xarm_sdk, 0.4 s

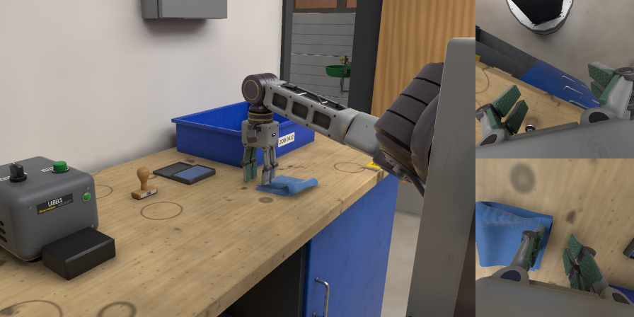R 117 -882 24, 0 0 -100, 72 -69 0, 44. L 507 -19 134, 0 0 -100, 0 100 0, 112. Camera 315 139 413, -13 -94 -31, -99 13 0
right.set_servo_cartesian([117.3, -881.5, 24.0, -179.9, 0.0, 46.2])
right.set_gripper_position(337)
left.set_servo_cartesian([506.8, -19.4, 133.6, 179.9, -0.1, -180.0])
left.set_gripper_position(850)

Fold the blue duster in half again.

right.set_servo_cartesian([117.6, -881.8, 34.7, -179.9, -0.1, 46.1])
left.set_servo_cartesian([507.1, -19.7, 133.5, 179.9, -0.1, -180.0])
